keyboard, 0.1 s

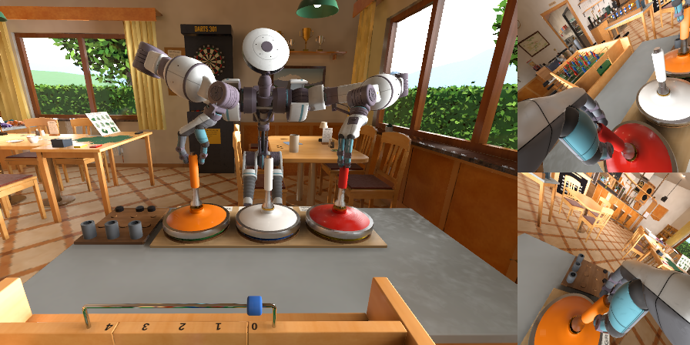R -235 218 878, 0 100 1, -98 0 22, 36, tips 22 30 153, 30 87 154, 6 86 154. L 320 222 885, 1 100 1, 45 -2 89, 36, tips 21 -30 153, 29 -86 154, 6 -87 154. Base. Camera 505, 0 29 96, 100 -1 0

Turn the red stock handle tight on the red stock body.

R> w1 q7 L> a1 r1 q8
